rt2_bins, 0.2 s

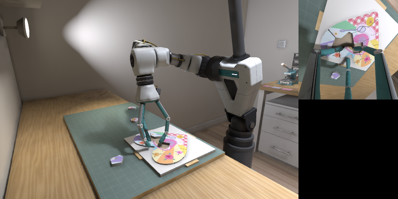R 599 101 841, -1 20 -98, -7 98 20, 43, tips 0 -28 200, 24 14 199, -24 14 199. Base. Camera 850 628 1169, -40 -87 -28, -90 43 -3

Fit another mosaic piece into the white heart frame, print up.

0 128 126 128 128 128 128 193 128 128 128 128 128 128 128 128 128 128 128 128
